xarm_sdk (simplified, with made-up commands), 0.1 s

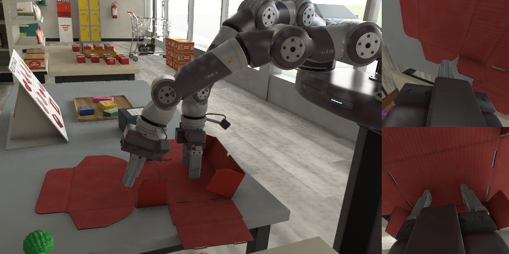R 534 3 35, 1 0 -100, -1 -100 0, 76. L 716 134 82, 37 0 -93, -93 1 -37, 0. Base. Camera 759 841 472, -24 -91 -34, -97 24 4
right.set_servo_cartesian([534.0, 2.6, 35.2, -179.8, -0.6, -0.4])
right.set_gripper_position(686)
left.set_servo_cartesian([715.7, 134.2, 82.3, -158.1, -0.1, -90.4])
left.set_gripper_position(0)
base.move(0.0, 0.0, 0.0)

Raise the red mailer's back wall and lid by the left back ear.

right.set_servo_cartesian([526.0, 2.1, 34.3, -179.8, -0.5, -0.4])
left.set_servo_cartesian([707.0, 133.6, 81.1, -158.2, -0.1, -90.4])
left.set_gripper_position(2)
base.move(7.3, 0.8, -0.1)
